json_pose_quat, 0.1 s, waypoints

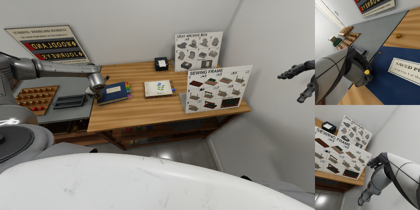R 488 -465 1254, 0 0 -100, 100 0 0, 104, tips 9 -10 133, 25 112 135, 7 113 135, -11 113 131. L 519 520 931, 1 0 -100, -12 -99 0, 11, tips 16 -37 133, 26 -60 133, 8 -68 134, -10 -44 67. Base. Head 9 57. Camera 123 11 1565, 53 9 -84, 16 -99 0
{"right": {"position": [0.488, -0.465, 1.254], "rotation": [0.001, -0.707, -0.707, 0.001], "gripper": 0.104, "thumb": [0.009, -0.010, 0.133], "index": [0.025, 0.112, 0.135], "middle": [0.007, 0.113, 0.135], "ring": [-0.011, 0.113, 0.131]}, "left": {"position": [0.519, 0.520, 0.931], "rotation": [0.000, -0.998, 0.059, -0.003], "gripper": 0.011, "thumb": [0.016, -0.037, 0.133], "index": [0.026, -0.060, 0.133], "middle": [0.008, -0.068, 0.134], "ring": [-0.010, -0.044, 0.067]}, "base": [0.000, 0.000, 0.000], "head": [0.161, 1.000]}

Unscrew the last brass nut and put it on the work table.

{"right": {"rotation": [0.001, -0.707, -0.707, 0.000]}, "left": {"position": [0.520, 0.518, 0.931], "rotation": [-0.003, -0.985, -0.175, -0.003], "gripper": 0.000, "thumb": [0.021, -0.075, 0.113], "index": [0.022, -0.047, 0.127], "middle": [0.006, -0.045, 0.124], "ring": [-0.010, -0.044, 0.064]}, "head": [0.153, 0.997]}
